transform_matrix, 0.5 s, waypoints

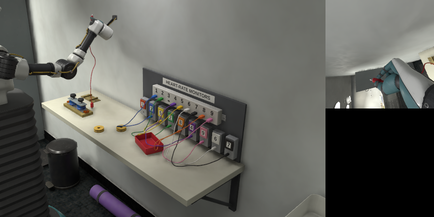R 653 82 1450, -18 88 43, 74 41 -53, 0, tips 15 36 123, 16 56 125, 7 45 62, -10 43 56, -22 42 51. Base. Camera -497 -1840 1829, 61 68 -41, 74 -67 1
matrix: 0.648 0.740 -0.180 0.653 -0.225 0.411 0.883 0.082 0.728 -0.532 0.433 1.450; gripper: 0.000; thumb: 0.015 0.036 0.123; index: 0.016 0.056 0.125; middle: 0.007 0.045 0.062; ring: -0.010 0.043 0.056; little: -0.022 0.042 0.051
base: 0.000 0.000 0.000

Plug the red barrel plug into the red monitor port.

matrix: 0.669 0.724 -0.166 0.656 -0.222 0.408 0.885 0.083 0.709 -0.555 0.434 1.441; thumb: 0.017 0.066 0.109; index: 0.022 0.029 0.110; middle: 0.007 0.045 0.063; little: -0.021 0.041 0.052
